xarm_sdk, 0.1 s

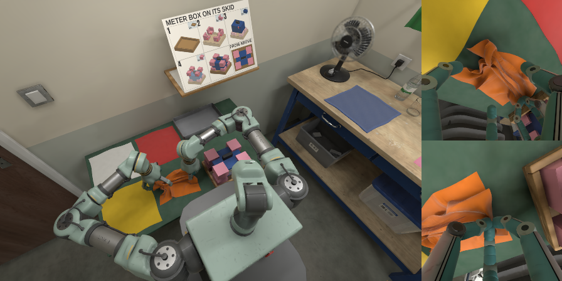R 409 -1 45, 0 0 -100, -86 -50 -1, 0, tips 0 -7 145, 8 4 145, -7 0 144. L 434 157 88, 2 -20 -98, 93 -35 9, 100, tips 0 58 147, 50 -28 147, -50 -29 147. Base. Camera -52 143 993, 51 -29 -81, -49 -87 0
right.set_servo_cartesian([409.5, -1.2, 44.9, -179.7, 0.0, -59.7])
right.set_gripper_position(0)
right.move_thumb(0.0, -7.3, 144.8)
right.move_index(7.8, 4.2, 145.1)
right.move_middle(-7.4, -0.3, 144.1)
left.set_servo_cartesian([434.5, 157.3, 88.3, 174.6, 10.6, 68.2])
left.set_gripper_position(596)
left.move_thumb(0.0, 57.8, 146.7)
left.move_index(50.3, -28.5, 146.8)
left.move_middle(-50.3, -28.9, 146.8)
base.move(0.0, 0.0, 0.0)

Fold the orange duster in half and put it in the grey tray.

right.set_servo_cartesian([409.4, -1.5, 45.0, -179.7, 0.0, -59.7])
right.set_gripper_position(151)
right.move_thumb(0.0, 14.2, 130.1)
right.move_index(-20.8, -12.0, 120.3)
right.move_middle(21.0, -11.6, 120.9)
left.set_servo_cartesian([439.2, 152.0, 85.1, 172.3, 14.1, 65.2])
left.set_gripper_position(599)
left.move_thumb(0.0, 58.0, 146.7)
left.move_index(50.7, -28.6, 146.8)
left.move_middle(-50.6, -29.2, 146.8)
base.move(0.0, 0.1, 0.0)
